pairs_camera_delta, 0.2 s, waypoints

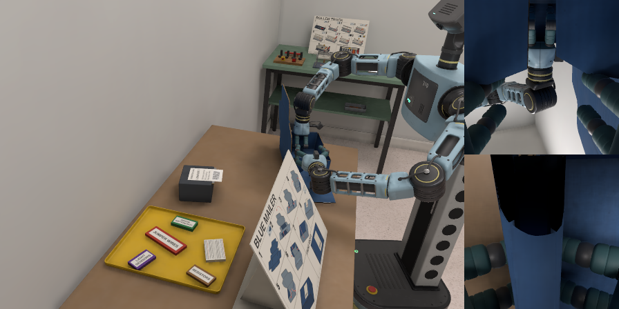R 286 -25 1690, -4 87 49, 0 49 -87, 6, tips 19 -12 107, 19 10 107, -19 11 107, -19 -11 107. L 287 -9 1456, 0 -43 90, -100 -3 -2, 63, tips 18 41 131, 19 -38 131, -19 -41 131, -19 41 131. Base. Camera 795, 4 -87 -49

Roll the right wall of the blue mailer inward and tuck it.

R: position x=+0 y=+10 z=+6 rotation rx=+0.1 ry=+0.3 rz=-0.4 grip=-3 thumb thumb_x=+0 thumb_y=+1 thumb_z=+0 index index_x=+0 index_y=-1 index_z=-1 middle middle_x=+0 middle_y=-2 middle_z=+0 ring ring_x=+0 ring_y=+2 ring_z=+0 | L: position x=-2 y=-4 z=+3 rotation rx=-0.1 ry=-0.1 rz=-0.3 grip=+4 thumb thumb_x=+1 thumb_y=+1 thumb_z=+0 index index_x=+0 index_y=-2 index_z=+0 middle middle_x=+0 middle_y=+0 middle_z=+0 ring ring_x=+0 ring_y=+0 ring_z=+0 | base forward=+0 left=+0 turn_left=+0.0
